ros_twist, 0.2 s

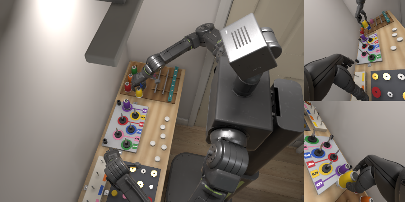R 467 -232 162, 0 -1 -100, 93 38 -1, 19, tips 13 17 104, 12 59 105, 6 38 52, -8 34 48, -18 34 44. L 452 188 196, 0 0 -100, -57 82 0, 81, tips 13 10 103, 18 -89 104, 3 -89 105, -11 -90 102, -24 -88 86. Base. Camera 236 504 1201, 12 -54 -83, -98 -21 0

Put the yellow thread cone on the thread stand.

right_twist: {linear: {x: 0.016, y: 0.214, z: 0.009}, angular: {x: 0.03, y: 0.02, z: 0.23}}
right_gripper: {position: 0.003}
right_thumb: {thumb_x: 0.000, thumb_y: 0.000, thumb_z: 0.000}
right_index: {index_x: 0.000, index_y: 0.000, index_z: 0.000}
right_middle: {middle_x: 0.000, middle_y: 0.000, middle_z: 0.000}
right_ring: {ring_x: 0.000, ring_y: 0.000, ring_z: 0.000}
right_little: {little_x: 0.000, little_y: 0.000, little_z: 0.000}
left_twist: {linear: {x: 0.000, y: 0.002, z: 0.000}, angular: {x: 0.00, y: 0.00, z: 0.00}}
left_gripper: {position: 0.081}
left_thumb: {thumb_x: 0.000, thumb_y: 0.000, thumb_z: 0.000}
left_index: {index_x: 0.000, index_y: 0.000, index_z: 0.000}
left_middle: {middle_x: 0.000, middle_y: 0.000, middle_z: 0.000}
left_ring: {ring_x: 0.000, ring_y: 0.000, ring_z: 0.000}
left_little: {little_x: 0.000, little_y: 0.000, little_z: 0.000}
cmd_vel: {linear: {x: 0.000, y: 0.000}, angular: {z: 0.00}}
